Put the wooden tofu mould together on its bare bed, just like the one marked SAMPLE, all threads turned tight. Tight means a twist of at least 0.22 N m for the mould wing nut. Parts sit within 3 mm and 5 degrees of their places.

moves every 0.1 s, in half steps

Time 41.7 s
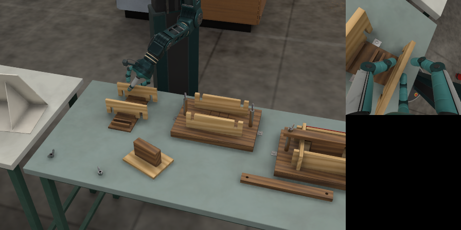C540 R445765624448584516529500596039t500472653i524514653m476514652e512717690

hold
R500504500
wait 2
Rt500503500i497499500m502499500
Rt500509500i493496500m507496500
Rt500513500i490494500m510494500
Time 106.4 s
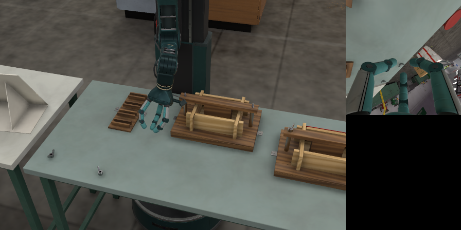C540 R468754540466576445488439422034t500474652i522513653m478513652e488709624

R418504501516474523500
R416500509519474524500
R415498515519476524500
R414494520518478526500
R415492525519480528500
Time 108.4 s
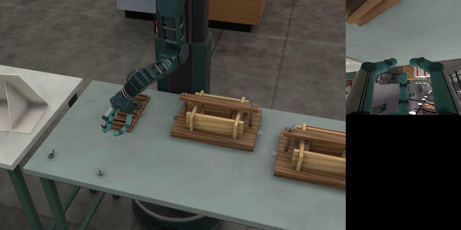C540 R430764550454577455536470412034t500474652i522513653m478513652e494721618

R500536500e500542500
R500524500e499538498
hold
hold
hold
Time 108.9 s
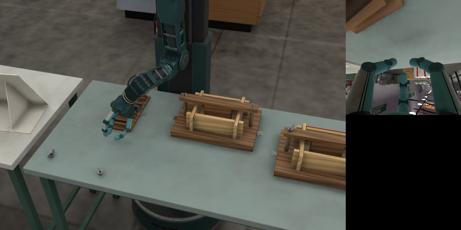C540 R430769550454577455536470412034t500474652i522513653m478513652e494728617

R500502500
hold
R496502498503498501500
R487504492507494500500
R474506487512488496500
R456506479518482495500
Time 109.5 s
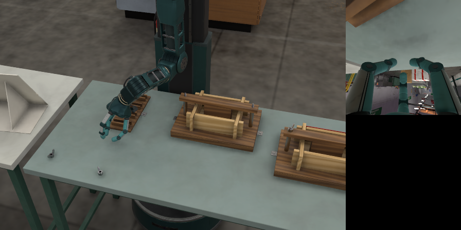C540 R426770548459580457542475413034t500474652i522513653m478513652e492728614

R440504473522478492500
R432500472524476493500
R429498474524474493500
R425498476523474491500
R424496477523474491500
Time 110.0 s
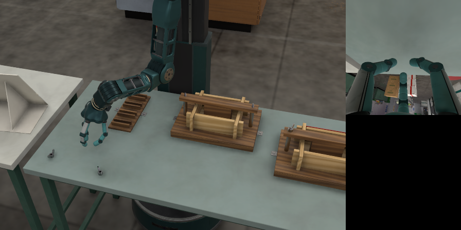C540 R409771541472590467558488420034t500474652i522513653m478513652e478728595

R422494478523474491500
R423494480522474492500
R423494483520474491500
R424496485520474491500
R427496485519472492500
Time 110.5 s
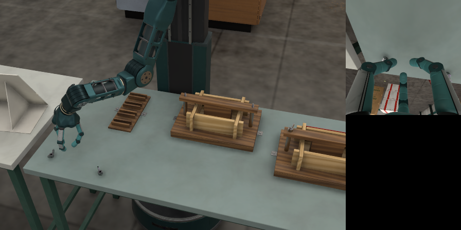C540 R387770536489598482578497437034t500474652i522513653m478513652e458720580

R432500486519472492500
R437502490519472492500
R448504492517472493500
R463508496515476494500
R479510498512480496500
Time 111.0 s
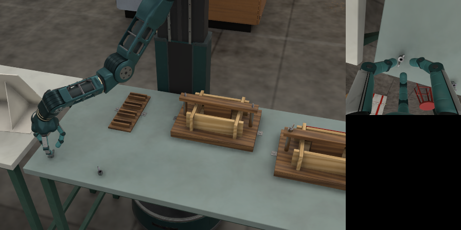C540 R374771534499600496590499456034t500474652i522513653m478513652e442707570

R489508498508486497500
R496504498504492499500
R500502500503496501500
hold
hold
hold
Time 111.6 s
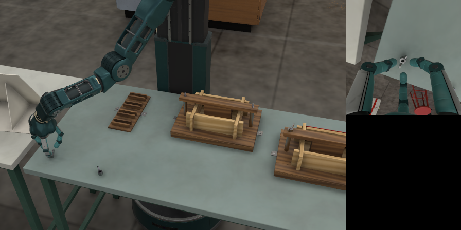C540 R373772534500600500593500463034t500474652i522513653m478513652e440704568

R500518500
R500536500
R500540500
R500532500
R500518500
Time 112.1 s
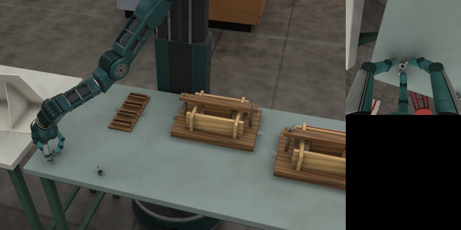C540 R373780534500600500593500463034t500474652i522513653m478513652e438702567

R500504500
hold
hold
Rt500505500i496498500m504498500
hold
